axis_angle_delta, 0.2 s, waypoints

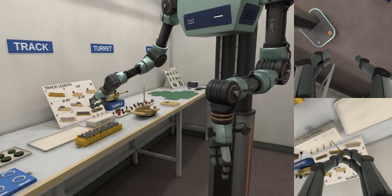R 370 -626 151, 21 -72 -66, 97 8 22, 0, tips 0 -8 145, 12 8 147, -12 3 145. L 334 234 102, -4 1 -100, 65 76 -2, 62, tips 0 40 146, 12 -39 147, -12 -39 147. Base. Camera 861 568 441, -59 -78 -20, -80 61 -3

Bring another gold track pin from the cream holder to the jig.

right position: -0.1 3.7 -0.6; rotation: -0.16 0.56 0.81 20.9; thumb: 0.0 0.7 -0.3; index: 0.0 -0.8 -0.3; middle: 0.0 -0.1 -0.1
left position: 0.0 0.0 0.0; rotation: -0.94 -0.33 0.00 0.1; gripper: 6.1; thumb: 0.0 0.0 0.0; index: 0.0 0.1 0.0; middle: 0.0 0.0 0.0
